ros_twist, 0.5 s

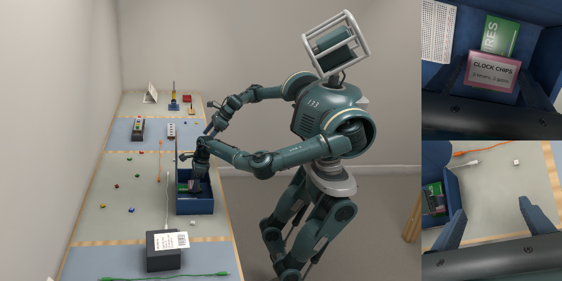R 471 -235 186, 57 -2 -82, -1 -100 1, 76. L 544 -55 42, 21 0 -98, -1 -100 0, 81. Base. Camera 676 1174 906, -14 -88 -46, -99 13 6

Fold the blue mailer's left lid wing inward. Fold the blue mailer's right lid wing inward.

right_twist: {linear: {x: 0.000, y: 0.000, z: 0.000}, angular: {x: 0.00, y: 0.00, z: 0.00}}
right_gripper: {position: 0.076}
left_twist: {linear: {x: 0.000, y: 0.000, z: 0.022}, angular: {x: 0.00, y: 0.00, z: 0.00}}
left_gripper: {position: 0.081}
cmd_vel: {linear: {x: 0.000, y: 0.000}, angular: {z: 0.000}}
